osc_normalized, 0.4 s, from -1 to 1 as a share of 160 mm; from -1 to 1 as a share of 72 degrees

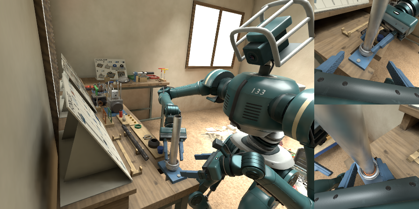R 410 -14 69, 26 71 -65, 94 -34 0, 51. L 374 54 76, 44 -76 -47, -87 -50 0, 110. Base. Camera 722 462 488, -40 -86 -33, -91 40 7

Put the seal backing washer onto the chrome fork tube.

[-0.023, -0.063, 0.012, 0.000, 0.000, 0.000, 0.08, 0.000, 0.000, 0.000, 0.000, 0.000, 0.000, -1.00, 0.000, 0.000, 0.000]
